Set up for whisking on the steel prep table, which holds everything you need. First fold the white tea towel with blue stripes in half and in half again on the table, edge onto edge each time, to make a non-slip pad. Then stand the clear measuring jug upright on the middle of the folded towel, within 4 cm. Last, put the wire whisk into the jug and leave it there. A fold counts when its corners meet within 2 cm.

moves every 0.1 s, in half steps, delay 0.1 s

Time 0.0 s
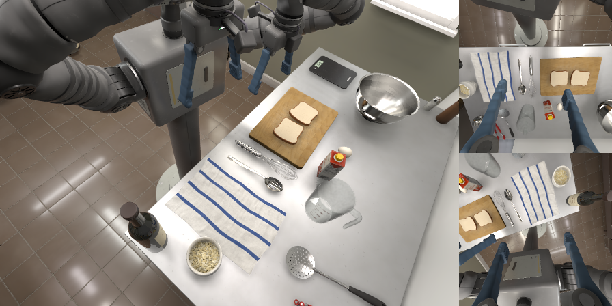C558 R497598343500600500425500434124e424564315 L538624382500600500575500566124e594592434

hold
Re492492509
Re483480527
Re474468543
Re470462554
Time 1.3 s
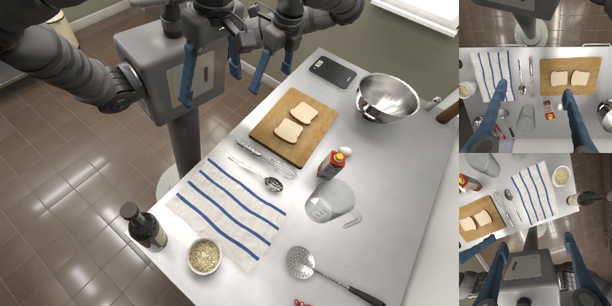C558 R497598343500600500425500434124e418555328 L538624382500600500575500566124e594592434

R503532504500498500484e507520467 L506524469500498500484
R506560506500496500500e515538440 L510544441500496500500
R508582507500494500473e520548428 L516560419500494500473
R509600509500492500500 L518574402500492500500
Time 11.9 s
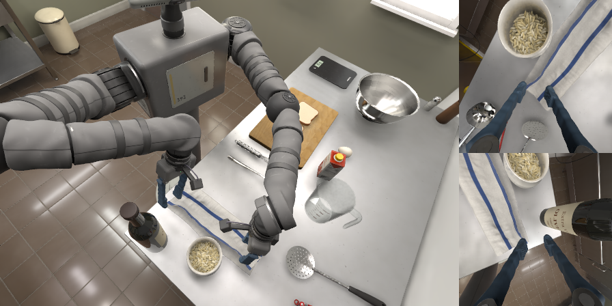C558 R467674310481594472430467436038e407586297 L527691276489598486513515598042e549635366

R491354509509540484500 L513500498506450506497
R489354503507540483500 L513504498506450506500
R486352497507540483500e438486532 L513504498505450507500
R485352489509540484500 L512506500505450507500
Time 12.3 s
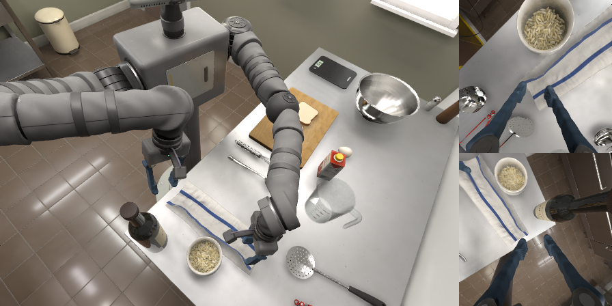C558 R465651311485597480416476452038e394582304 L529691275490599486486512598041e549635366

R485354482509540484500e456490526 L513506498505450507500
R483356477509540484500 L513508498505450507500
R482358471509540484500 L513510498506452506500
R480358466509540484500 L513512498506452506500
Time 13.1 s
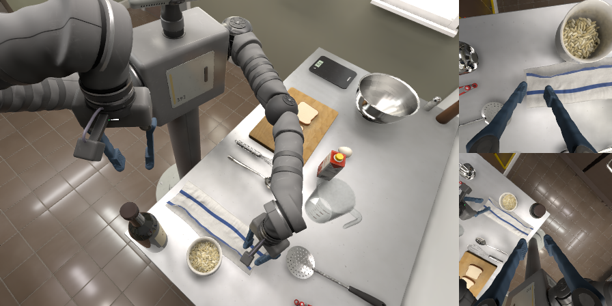C558 R460607302497600493401496490038e385574315 L533694275489598486436504577039e549638366

R489424475502522492500 L512514500504456505500
R492454486 L509510500503466504500
L507508499503476504500
R499492497500504500500 L504504500501486503500
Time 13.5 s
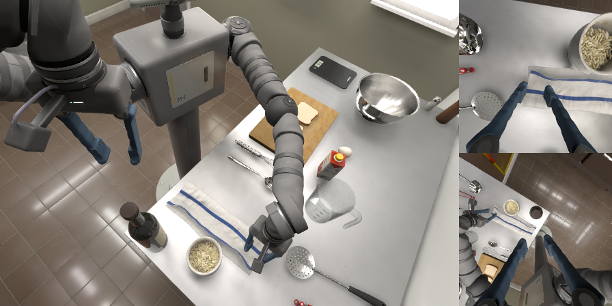C558 R458597299500600495400500499038e386570319 L534696275490598486422501563039e549639367

L501502498
hold
R500500500500500500500
hold
hold
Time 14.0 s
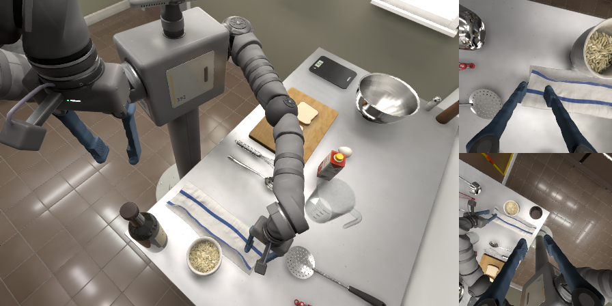C558 R458597298500600495400500500038e386570319 L534697275489598486420500560039e549639367

L492516514e516524509
L480532528
L466546532
L457550524
L451544502
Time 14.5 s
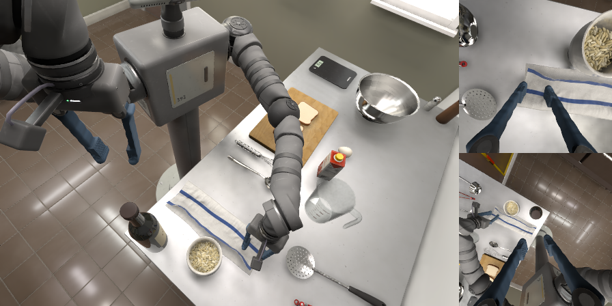C558 R458597298500600495400500500038e386570319 L531701278490598486420500560039e554646369

L452534484
L462526474
L473518475e453490481
L486498483
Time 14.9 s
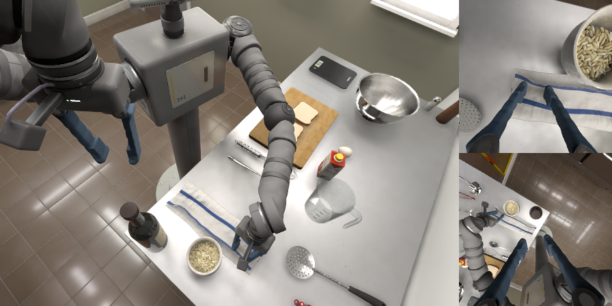C558 R458597298500600495400500500038e386570319 L524707276489598486420500560039e547647367

L503472490
L528458500
L551456508
L562464512
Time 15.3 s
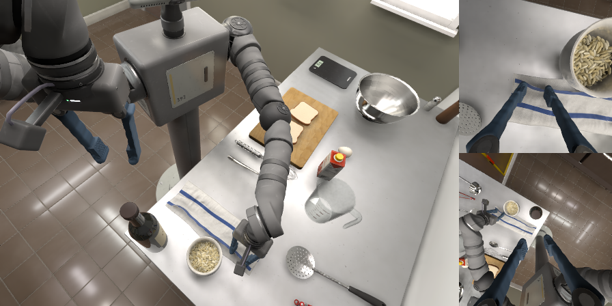C558 R458597298500600495400500500038e386570319 L525703275490598486420500560039e548643366

L560474511
L543484508
hold
hold
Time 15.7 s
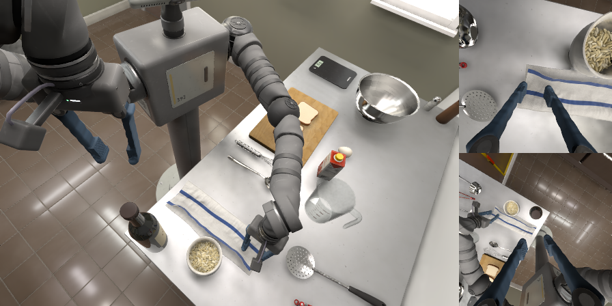C558 R458597298500600495400500500038e386570319 L534699276489598486420500560039e553641368

hold
hold
L500514500
L499528502
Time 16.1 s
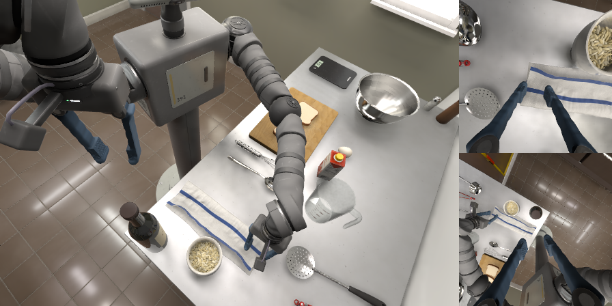C558 R458597298500600495400500500038e386570319 L535699277490598486420500560039e553641368

L499540502
L499542502
L500540500
L500536500
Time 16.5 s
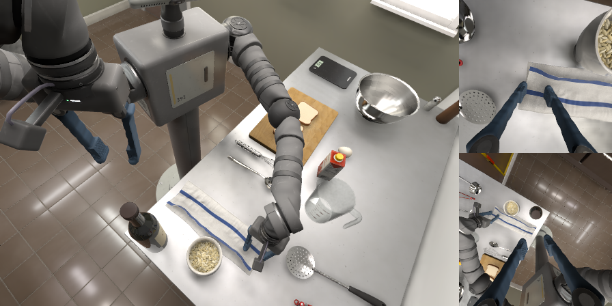C558 R458597298500600495400500500038e386570319 L534705277489598486420500560039e553645369

L500526500
hold
hold
hold
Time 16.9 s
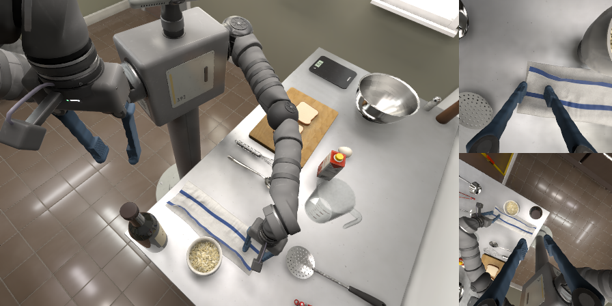C558 R458597298500600495400500500038e386570319 L534708277490598486420500560039e552646369

L495506504500498500490
L492506507500498500490
L488506509502500501490
L487506511502500501490
L487506511502500501490
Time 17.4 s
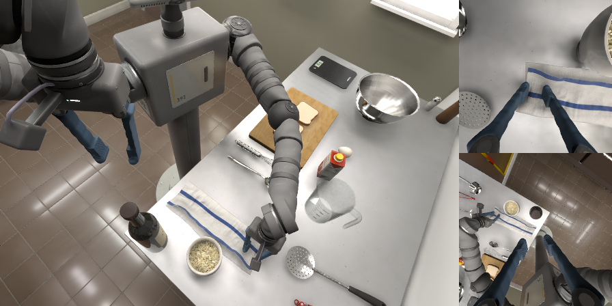C558 R458597298500600495400500500038e386570319 L533708278490598486420500560029e553647369

L487506511500500500490
L491506509500500500490
L495504504500500500491
L499504502502500501491
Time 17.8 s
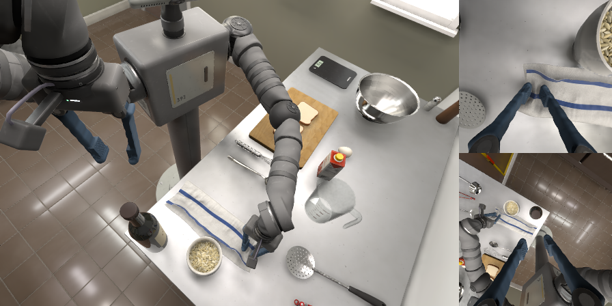C558 R458597298500600495400500500038e386570319 L531708279490598486420501560019e555647370

L499504502502500501491
hold
L500504500500500500492
L500502500500500500495
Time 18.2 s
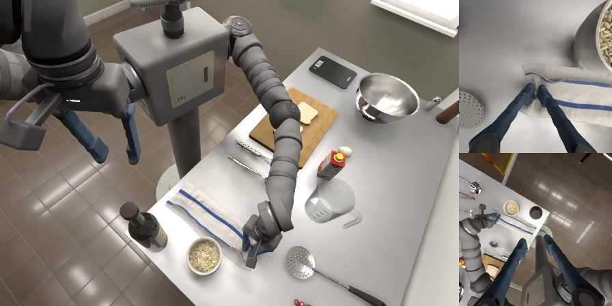C558 R458597298500600495400500500038e386570319 L531708279490599486420500560010e555647370

L500502500500500500495
hold
hold
L499498502
L492486507
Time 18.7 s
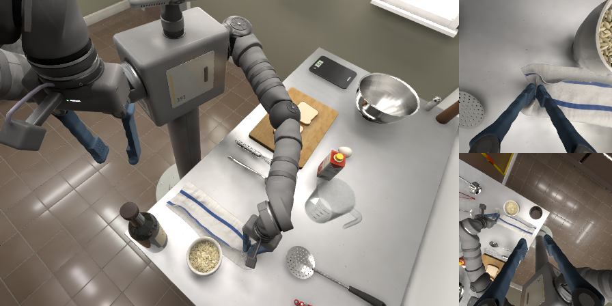C558 R458597298500600495400500500038e386570319 L531708279490599486420500560003e555647370

L481470513
L466446524
L454426534e525474509
L447412541e525468509
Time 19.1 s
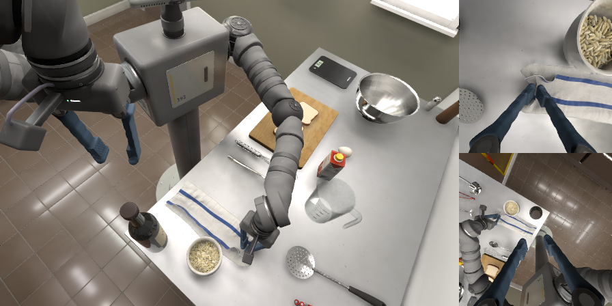C558 R458597298500600495400500500038e386570319 L527702282490598486420500560003e557645371

L443406544
L441404545
L441404545
L441404545
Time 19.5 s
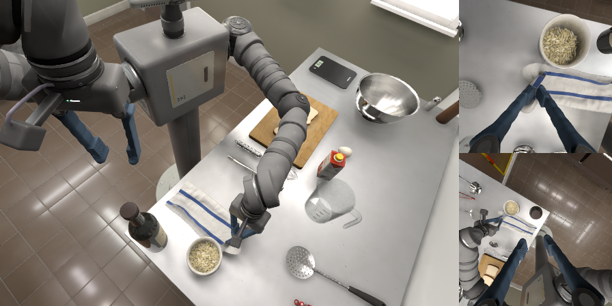C558 R458597298500600495400500500038e386570319 L518687289490598485420501560003e560638372

L440404546
L440406546
L439414548
L433454550e493484496
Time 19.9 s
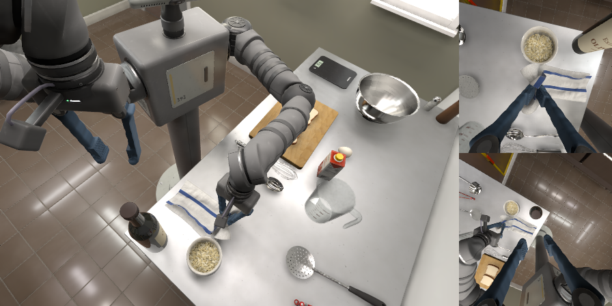C558 R458597298500600495400500500038e386570319 L508672296490598486420501560003e560629372

L431504553
L432550551
L436576549
L437588547
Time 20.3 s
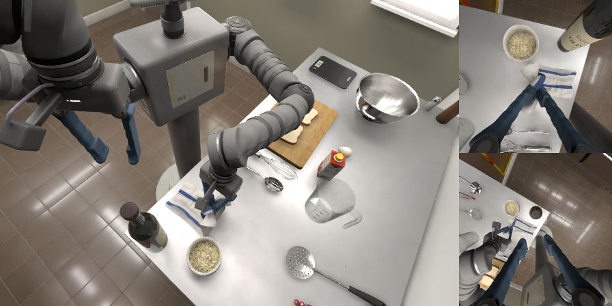C558 R458597298500600495400500500038e386570319 L498675304490599486420501560003e560634372

L438594545
L438594545e487576499
L438594545
L440594546e486560501
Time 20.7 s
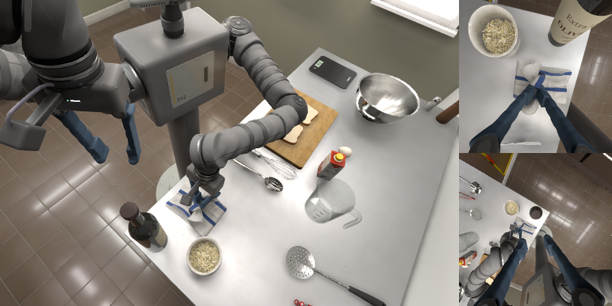C558 R458597298500600495400500500038e386570319 L488690311490599486420500560003e558645371

L441590545e486548501
L452576537
L461558529
L477536517
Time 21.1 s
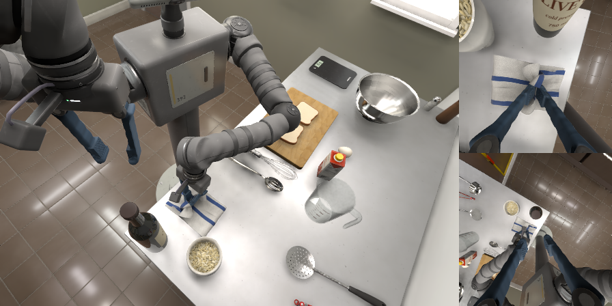C558 R458597298500600495400500500038e386570319 L480703317490599486420500560003e556652371

hold
hold
L499502502
hold
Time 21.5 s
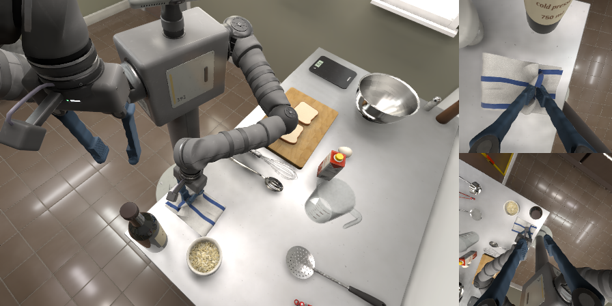C558 R458597298500600495400500500038e386570319 L478705319490599486420500560003e555654371

hold
L507486495
L515470490
L524448481
L533434475
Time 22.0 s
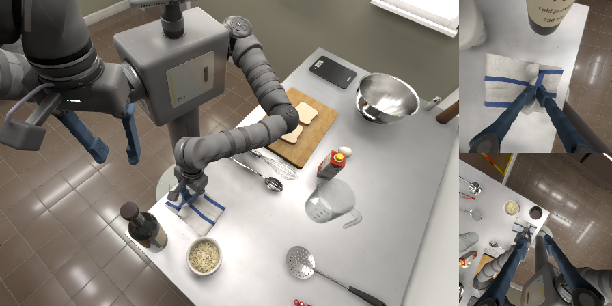C558 R458597298500600495400500500038e386570319 L480702317490599486420500560003e556651371

L539422471
L540418470
L536420472e512448500
L529434477
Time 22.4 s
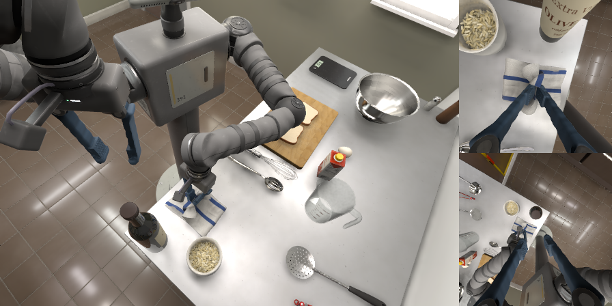C558 R458597298500600495400500500038e386570319 L486689313490599486420500560003e558642371

L507478495
L484524512
L466558524
L457574531
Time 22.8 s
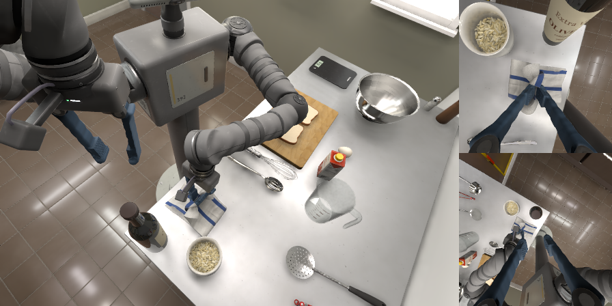C558 R458597298500600495400500500038e386570319 L486689313490599486420500560003e558642371

L454578534
L454578534
L461566529e483552502
L469552522
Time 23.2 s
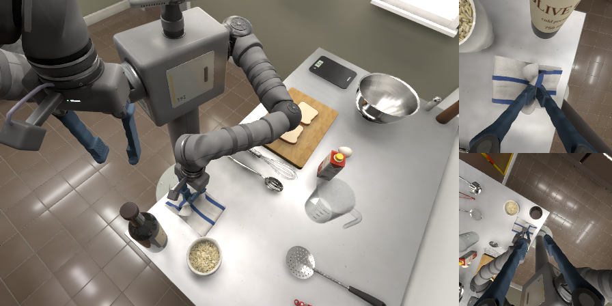C558 R458597298500600495400500500038e386570319 L479701318490599486420500560003e555650371

L481532514
hold
hold
hold
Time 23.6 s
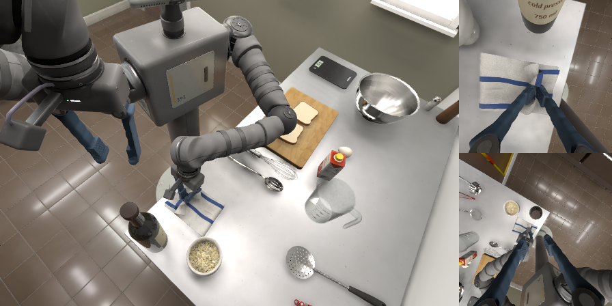C558 R458597298500600495400500500038e386570319 L476705320490599486420500560003e554654371

hold
L501500498500500500518
L504500497500500500539
L508500493
L515500490
L519500486
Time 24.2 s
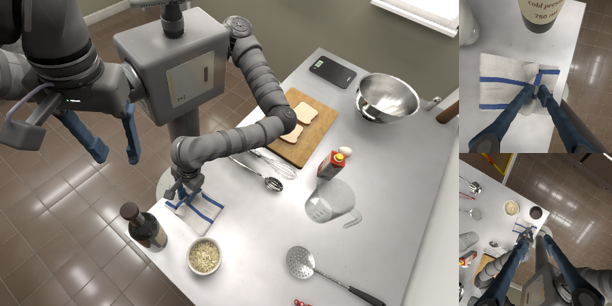C558 R458597298500600495400500500038e386570319 L477705319490599486420500560038e554653371

L519500486
L515500490
hold
L504500497
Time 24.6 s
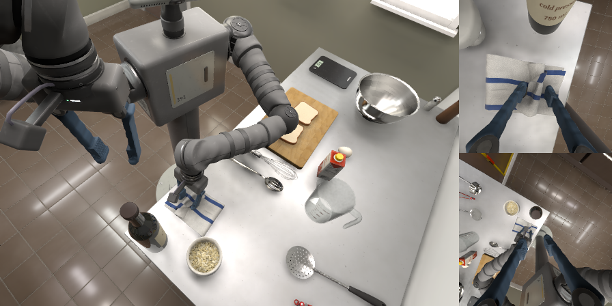C558 R458597298500600495400500500038e386570319 L479705317490599486420500560042e555653372

hold
hold
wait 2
L500496500500500500496
L502480501
